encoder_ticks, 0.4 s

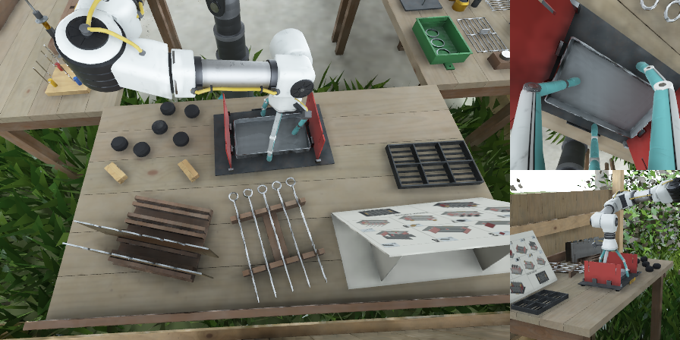R joints 50 77 -69 113 -106 77 5, 375 -345 31, -1 -1 -100, -85 -53 1, 143, tips 0 -40 199, 84 47 199, -84 47 200. Torso joints 393. Base. Camera 530 -781 697, -23 38 -89, 89 45 -4
2621,2926,1267,3338,845,2928,2100,143,0,-40,199,84,47,199,-84,47,200,393,0,0,2048

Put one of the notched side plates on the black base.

2642,2940,1288,3359,871,2962,2100,143,0,-40,200,83,48,200,-84,48,200,393,0,0,2048
